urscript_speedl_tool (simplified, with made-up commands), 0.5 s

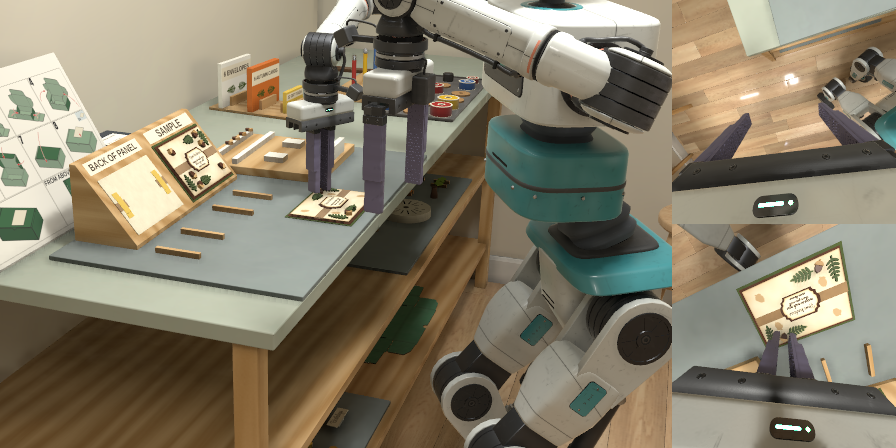R -21 594 1756, 0 100 0, -75 0 -66, 17. L 86 419 1230, 0 100 0, 44 0 90, 126. Base. Camera 626, 1 36 93, 100 -2 0

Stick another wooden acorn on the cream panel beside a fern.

right: speedl(in_tool([0.000, 0.000, -0.009, 0.00, 0.00, 0.00]), a=5)
right: rq_move(255)
left: speedl(in_tool([0.000, 0.000, 0.000, 0.00, 0.00, 0.00]), a=5)
left: rq_move(4)
set_base([0.000, 0.000, 0.000])
